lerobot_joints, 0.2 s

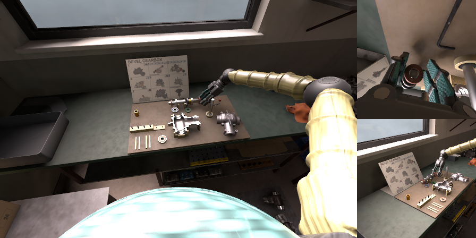R joints 90 38 65 68 143 60 91, 892 -199 56, -8 63 -78, -99 -12 1, 46. Torso joints 709. Base. Head -2 49. Camera 128 -4 734, 66 -2 -75, -3 -100 0
{"j1.pos": 89.7, "j2.pos": 38.0, "j3.pos": 65.1, "j4.pos": 67.5, "j5.pos": 143.2, "j6.pos": 59.6, "j7.pos": 90.8, "grip.pos": 41, "t1.pos": 708.8, "forward.pos": 0.0, "left.pos": 0.0, "turn_left.pos": 0.0, "pan.pos": -1.8, "tilt.pos": 48.8}

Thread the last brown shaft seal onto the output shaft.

{"j1.pos": 89.8, "j2.pos": 37.8, "j3.pos": 65.1, "j4.pos": 67.9, "j5.pos": 143.2, "j6.pos": 59.2, "j7.pos": 91.2, "grip.pos": 32, "t1.pos": 708.8, "forward.pos": 0.0, "left.pos": 0.0, "turn_left.pos": 0.0, "pan.pos": -1.7, "tilt.pos": 48.8}
